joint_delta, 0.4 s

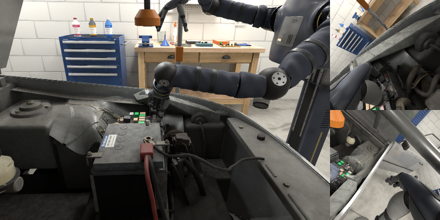R joints 101 23 -78 90 -114 91 -115, 597 -50 1135, 0 0 -100, 100 0 0, 96, tips 15 -12 123, 21 106 124, 4 106 125, -13 107 122, -28 104 102. L joints 53 18 -30 51 70 -82 -83, 655 173 827, 15 0 -99, -1 100 0, 0, tips 15 -35 124, 16 -57 125, 6 -44 74, -10 -40 66, -21 -39 60. Torso joints 677. Camera 674 879 1173, -5 -91 -41, -100 5 1

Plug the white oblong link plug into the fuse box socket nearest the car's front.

R501499500499500501500500 L515520509531507462527513t499507500i499489501m500500500l500500499
